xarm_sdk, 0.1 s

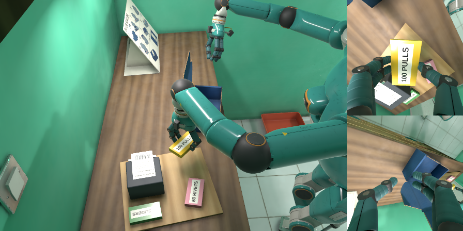R 603 -245 170, 5 46 -89, -70 65 30, 32, tips 0 -25 145, 12 24 146, -12 23 147. L 551 252 125, 1 -1 -100, -94 33 -2, 50, tips 0 33 145, 12 -34 146, -12 -34 146. Base. Camera 284 903 907, 31 -67 -68, -93 -37 -6
right.set_servo_cartesian([603.3, -244.6, 169.8, 161.3, 20.7, -139.7])
right.set_gripper_position(212)
right.move_thumb(0.0, -25.0, 145.4)
right.move_index(11.5, 23.8, 146.4)
right.move_middle(-11.5, 23.3, 146.5)
left.set_servo_cartesian([551.2, 252.2, 125.0, -179.1, -0.3, -109.5])
left.set_gripper_position(339)
left.move_thumb(0.0, 33.3, 144.9)
left.move_index(11.5, -34.2, 146.3)
left.move_middle(-11.5, -34.1, 146.5)
base.move(0.0, 0.0, 0.0)

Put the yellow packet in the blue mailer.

right.set_servo_cartesian([603.2, -244.5, 169.4, 161.3, 20.6, -139.7])
right.set_gripper_position(213)
right.move_thumb(0.0, -25.2, 145.9)
right.move_index(11.5, 24.2, 146.5)
right.move_middle(-11.5, 23.7, 146.6)
left.set_servo_cartesian([532.1, 239.1, 128.0, -179.1, -0.3, -115.4])
left.set_gripper_position(237)
left.move_thumb(0.0, 14.9, 139.9)
left.move_index(11.5, -19.1, 143.3)
left.move_middle(-11.5, -18.1, 143.4)
base.move(0.0, -0.1, 0.0)
